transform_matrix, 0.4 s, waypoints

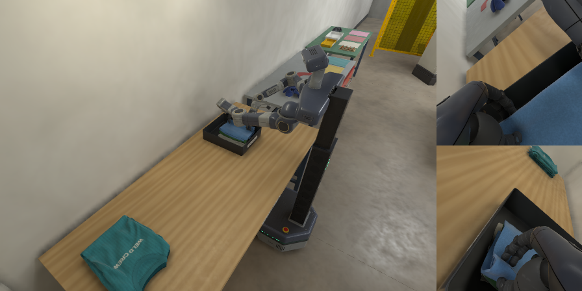R 427 -65 890, 0 0 -100, 0 100 0, 23, tips 15 28 125, 24 66 125, 6 66 125, -10 41 65, -21 39 59. L 604 -64 889, 0 1 -100, 0 100 1, 23, tips 15 -28 125, 24 -66 125, 7 -66 125, -10 -40 66, -22 -39 59. Base. Camera -222 1333 1987, 43 -63 -64, -83 -56 0
right matrix: -1.000 -0.004 0.005 0.427 -0.004 1.000 0.001 -0.065 -0.005 0.001 -1.000 0.890; gripper: 0.023; thumb: 0.015 0.028 0.125; index: 0.024 0.066 0.125; middle: 0.006 0.066 0.125; ring: -0.010 0.041 0.065; little: -0.021 0.039 0.059
left matrix: -1.000 -0.002 0.003 0.604 -0.002 1.000 0.006 -0.064 -0.003 0.006 -1.000 0.889; gripper: 0.023; thumb: 0.015 -0.028 0.125; index: 0.024 -0.066 0.125; middle: 0.007 -0.066 0.125; ring: -0.010 -0.040 0.066; little: -0.022 -0.039 0.059
base: 0.000 0.000 0.000

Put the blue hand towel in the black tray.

right matrix: -1.000 -0.004 0.004 0.427 -0.004 1.000 0.001 -0.067 -0.004 0.001 -1.000 0.891; gripper: 0.034; thumb: 0.015 0.022 0.125; index: 0.024 0.071 0.125; middle: 0.006 0.072 0.125; ring: -0.010 0.041 0.066
left matrix: -1.000 -0.002 0.004 0.604 -0.002 1.000 0.006 -0.066 -0.004 0.006 -1.000 0.889; gripper: 0.034; thumb: 0.015 -0.022 0.125; index: 0.024 -0.071 0.125; middle: 0.007 -0.071 0.125; little: -0.021 -0.039 0.059
